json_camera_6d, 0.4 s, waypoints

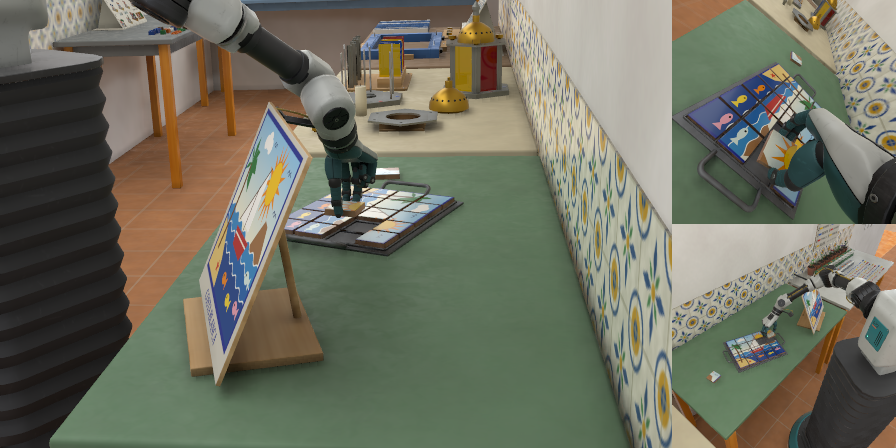R 16 -35 1649, 4 95 31, 33 -30 90, 51, tips 15 14 124, 24 80 125, 6 80 125, -10 42 56, -22 42 51. Base. Camera 1341, -4 -95 -31
{"arm": {"position": [0.016, -0.035, 1.649], "rotation": [-0.944, -0.066, 0.323, 0.327, -0.302, 0.895], "gripper": 0.051, "thumb": [0.015, 0.014, 0.124], "index": [0.024, 0.080, 0.125], "middle": [0.006, 0.080, 0.125], "ring": [-0.010, 0.042, 0.056], "little": [-0.022, 0.042, 0.051]}, "base": [0.000, 0.000, 0.000]}

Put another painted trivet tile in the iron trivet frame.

{"arm": {"position": [0.016, -0.035, 1.650], "rotation": [-0.944, -0.066, 0.323, 0.327, -0.302, 0.895], "gripper": 0.037, "thumb": [0.016, 0.027, 0.122], "index": [0.024, 0.073, 0.125], "middle": [0.006, 0.073, 0.123], "ring": [-0.010, 0.042, 0.056], "little": [-0.022, 0.042, 0.051]}, "base": [0.077, 0.057, -0.091]}
